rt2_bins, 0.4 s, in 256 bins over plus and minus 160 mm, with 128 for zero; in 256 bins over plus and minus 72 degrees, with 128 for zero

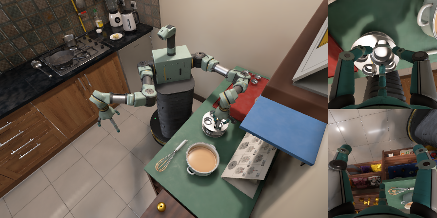R 427 -485 188, 0 0 -100, 0 100 0, 142, tips 0 -82 147, 71 41 147, -71 41 147. L 549 205 145, 0 0 -100, 79 -62 0, 53, tips 0 34 146, 30 -17 146, -30 -18 146. Base. Camera 1110 -201 1069, -63 6 -77, 17 98 -6

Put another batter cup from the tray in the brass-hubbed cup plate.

0 128 128 128 128 128 128 0 128 128 128 128 128 128 128 128 128 128 128 109 128 128 128 188 128 128 128 128 128 128 128 128 128 128 128 128
